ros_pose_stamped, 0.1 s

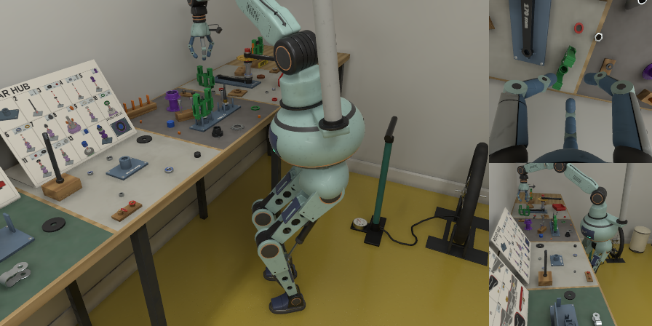R 305 -562 955, 0 1 -100, 76 65 0, 50, tips 0 -33 146, 28 16 147, -29 17 146. Base. Camera 205 1269 1428, -3 -86 -50, -100 6 -4
pose: {position: {x: 0.3055, y: -0.5625, z: 0.9554}, orientation: {x: -0.417, y: -0.909, z: -0.005, w: 0.005}}
gripper: {position: 0.0498}
thumb: {thumb_x: 0.0000, thumb_y: -0.0328, thumb_z: 0.1464}
index: {index_x: 0.0283, index_y: 0.0164, index_z: 0.1467}
middle: {middle_x: -0.0287, middle_y: 0.0166, middle_z: 0.1464}
base: {forward: 0.0000, left: 0.0000, turn_left: 0.000}

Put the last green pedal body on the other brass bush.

pose: {position: {x: 0.3059, y: -0.5806, z: 0.9504}, orientation: {x: -0.389, y: -0.921, z: -0.001, w: 0.002}}
thumb: {thumb_x: 0.0000, thumb_y: -0.0329, thumb_z: 0.1463}
index: {index_x: 0.0283, index_y: 0.0165, index_z: 0.1467}
middle: {middle_x: -0.0287, middle_y: 0.0168, middle_z: 0.1463}
base: {forward: 0.0001, left: 0.0002, turn_left: 0.000}
